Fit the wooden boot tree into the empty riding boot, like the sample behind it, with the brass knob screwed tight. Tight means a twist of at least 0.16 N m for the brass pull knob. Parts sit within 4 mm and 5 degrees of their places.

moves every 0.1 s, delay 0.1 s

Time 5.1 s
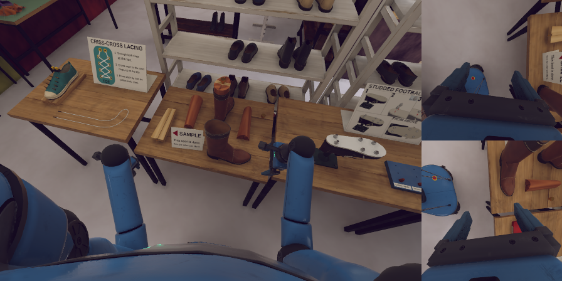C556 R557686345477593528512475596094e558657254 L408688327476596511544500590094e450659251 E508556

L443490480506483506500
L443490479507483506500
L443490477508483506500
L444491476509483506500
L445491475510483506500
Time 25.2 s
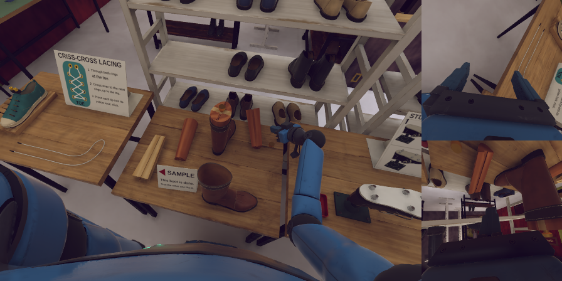C556 R574682387468565569411505454000e567651271 L345678300447582523486465593094e444658256 E508556

R518465492496500487540
R521459491495500485540
R524456490495500484540
R526456489496499484540
R526457489497499484538
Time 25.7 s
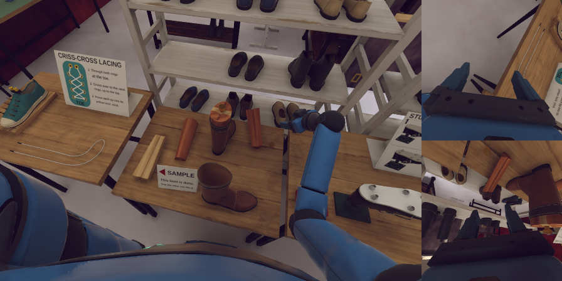C556 R587657381490577563417528452078e569649276 L345679300447582523486465593094e444658256 E508556

R525460489498499485500
R524464490499498487500
R521470492500497490500
R517477493500497492500
R510487496500498495500
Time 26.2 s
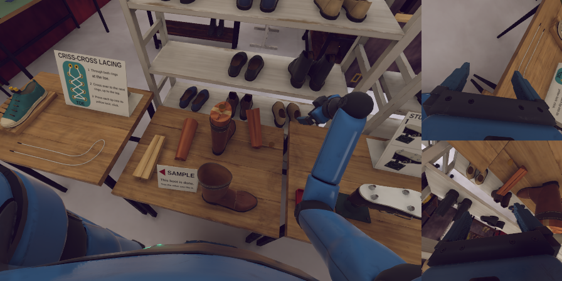C556 R598641376503578562426544449094e573645282 L345678300447582523486465593094e444658256 E508556

R503496499
hold
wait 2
B500500501
B500500509
B500500525
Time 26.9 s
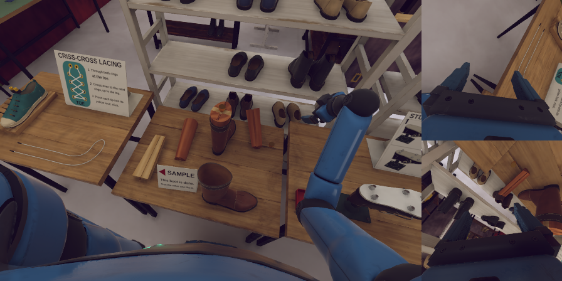C556 R599641376503578562426544448094e573645282 L345678300447582523486465593094e444658256 E508556

B500500541
B500500553
B500500561
B500500565
B500500562
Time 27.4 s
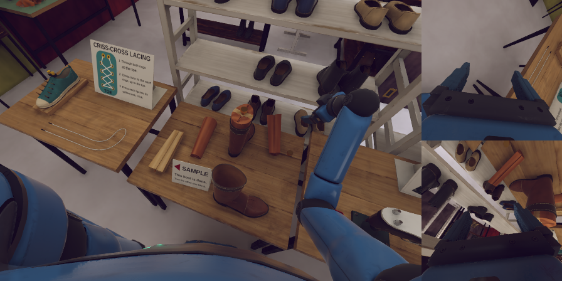C556 R599641376503578562427544448094e572645284 L345679300447582523486465593094e443658254 E508556

B500500554
B500500542
B500500526
hold
hold
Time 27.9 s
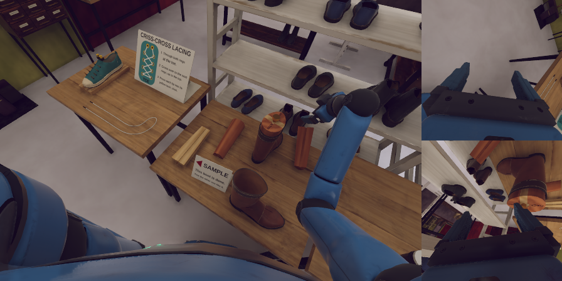C556 R599641376503578562427544448094e574645282 L345679300448582523486465593094e444658256 E508556

hold
hold
hold
hold
hold
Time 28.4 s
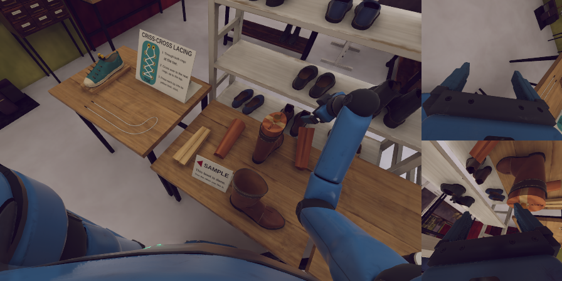C556 R599641376503578562426544448094e573645282 L345678300447582523486465593094e444658256 E508556

R500504500e500504500 L500504500e500504500
R500510500e500510500 L500509500e500510500
R500515500e500516500 L500515500e500516500
R500519500e500519500 L500519500e500519500
R500524500e499522498 L500524500e502520499
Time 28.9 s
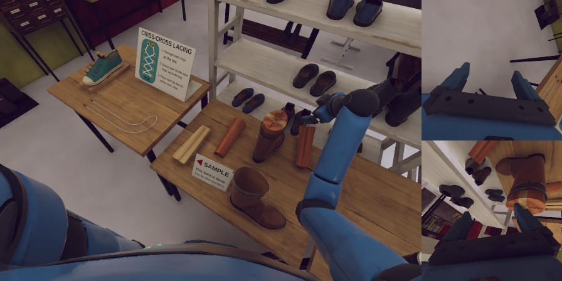C556 R599641376503578562426544448094e573645282 L345679300447582523486465593094e444658256 E508556

R500525500e499522497 L500525500e502520499
R500522500e500521499 L500522500e501520500
R500520499e500520500 L500520500e500520500
R500518499e500520501 L500518500e500520500
R500519500e500520501 L500518499e500520500
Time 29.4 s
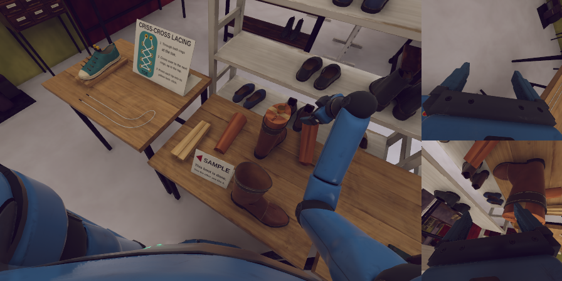C556 R599642376503578562427544448094e573647281 L345680300447582523486465593094e444660256 E508556

R500520500e500520500 L500520499e500520500
R500520500e500520500 L500521500e500520500
R500520500e500520500 L500520500e500520500
R500520500e500520500 L500519500e500520500
R500519500e500520500 L500519500e500520500
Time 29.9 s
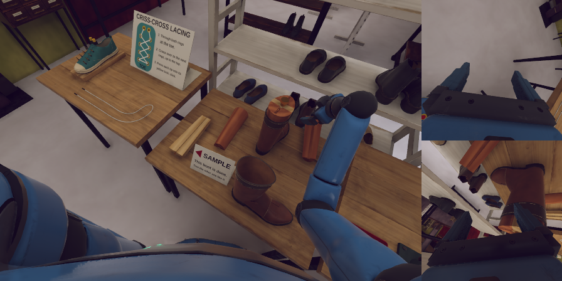C556 R599642376503578562426544448094e573647281 L345680300447582523486465593094e445660256 E508556

R500518500e500520501 L500519500e500520500
R500520500e500520500 L500520500e500520500
R500520500e500520500 L500520500e500520500
R500519500e500520500 L500519500e500520500
R500516500e501519501 L500516500e499520500
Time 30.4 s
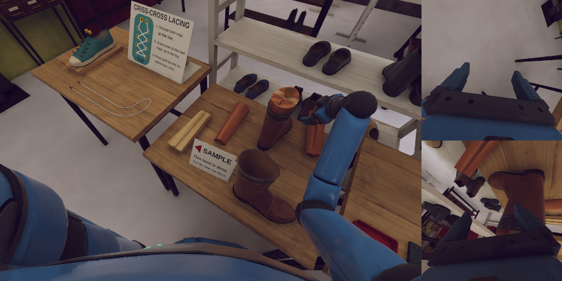C556 R599642376503578562427544448094e573647281 L345680300447582523486465593094e445660256 E508556

R500513499e501517503 L500512500e498519501
R500507499e501511502 L500507500e498512501
hold
hold
hold
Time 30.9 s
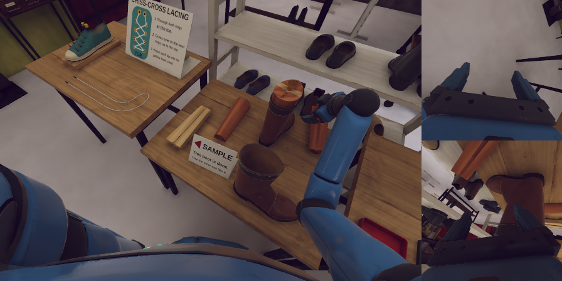C556 R599640376503578562427544448094e573645282 L345678300447582523486465593094e444658256 E508556

hold
R509509506500507502500
R519518513501514504500
R525524517501519505500
R528527519501522505500
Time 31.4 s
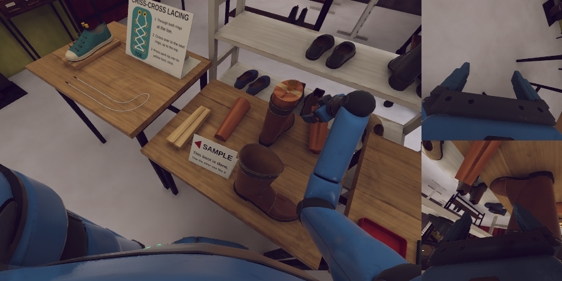C556 R606647381510578562416540463094e574645283 L345678300447582523486465593094e444658256 E508556

R530530522502525505500
R531532524503526505500
R530532524504526505500
R527531522504526503500
R522527520504524502500
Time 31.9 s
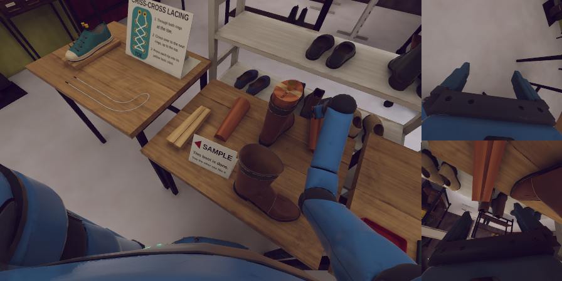C556 R623666395534577554406532513094e575640289 L345678300447582523486465593094e444658256 E508556

R518523517504520501500
R514517514503516500500
R510513510503512500500
R505507506502507500500
R502503502
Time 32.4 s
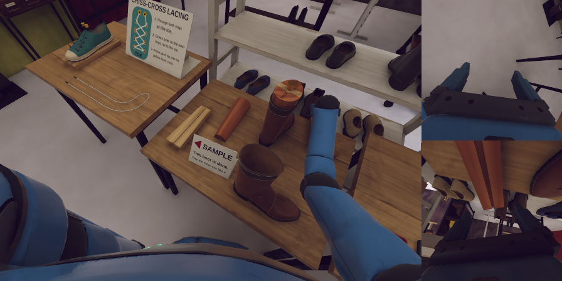C556 R629674400545575549411530536094e576634296 L345678300447582523486465593094e444658256 E508556

hold
R500500500
hold
hold
R504511499
R508523498501501501500
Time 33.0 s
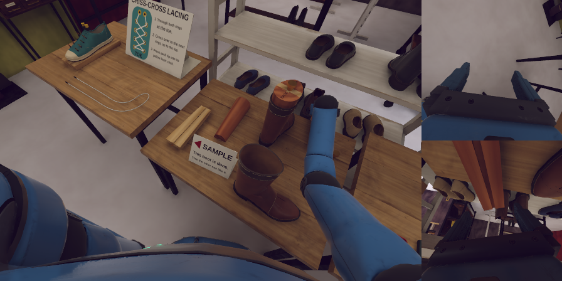C556 R630677400545575549412530536094e576634297 L345679300448582523486465593094e444658256 E508556

R508526497
R508524498
R507522498
R506519499
R505516499
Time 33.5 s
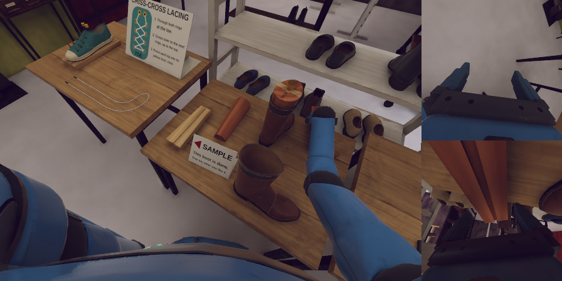C556 R634690399545575549412529537094e578632297 L345678300447582523486465593094e444658256 E508556

R504513499
R502509499
R501504499
hold
hold
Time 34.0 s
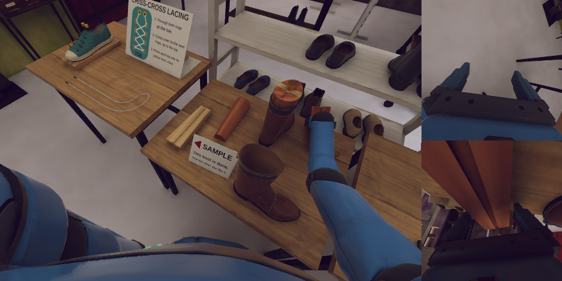C556 R635693399545575549412529537094e579631298 L345678300447582523486465593094e444658256 E508556

hold
R500500500500500500492
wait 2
R500499500500500500492
hold
R500500500500500500492
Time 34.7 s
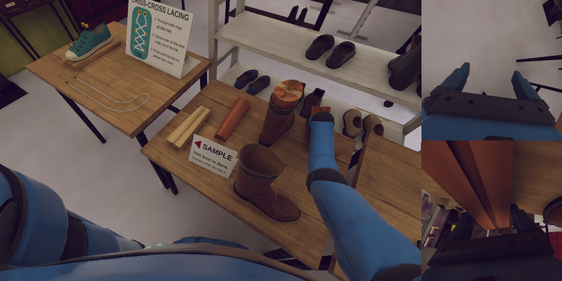C556 R635693399545575549412529537081e579631298 L345678300447582523486465593094e444658256 E508556

R500500500
R500500500500500500492
hold
R500500500500500500492
R497500493
